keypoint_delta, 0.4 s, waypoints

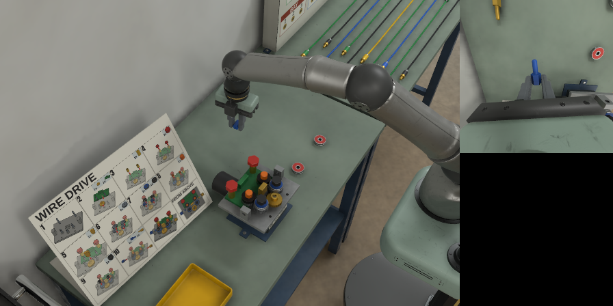R 8 1124 1017, 0 100 0, 89 0 -46, 20. Base. Camera 1249, -1 78 63, 100 1 0

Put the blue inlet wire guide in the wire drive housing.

R495456360519499492483499508 B500500500
